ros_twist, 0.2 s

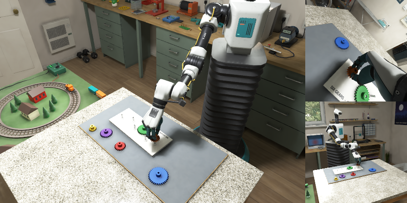R 678 -371 84, 0 0 -100, 95 -32 0, 14, tips 15 32 124, 24 60 125, 6 61 125, -10 42 56, -22 42 51. Base. Camera 1391 -194 869, -76 -20 -62, -24 97 -2

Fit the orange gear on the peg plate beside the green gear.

twist: {linear: {x: 0.004, y: 0.000, z: -0.019}, angular: {x: -0.03, y: -0.05, z: -0.09}}
gripper: {position: 0.000}
thumb: {thumb_x: 0.000, thumb_y: 0.000, thumb_z: 0.000}
index: {index_x: 0.000, index_y: 0.000, index_z: 0.000}
middle: {middle_x: 0.000, middle_y: 0.000, middle_z: 0.000}
ring: {ring_x: 0.000, ring_y: 0.000, ring_z: 0.000}
little: {little_x: 0.000, little_y: 0.000, little_z: 0.000}
cmd_vel: {linear: {x: 0.000, y: 0.000}, angular: {z: 0.00}}
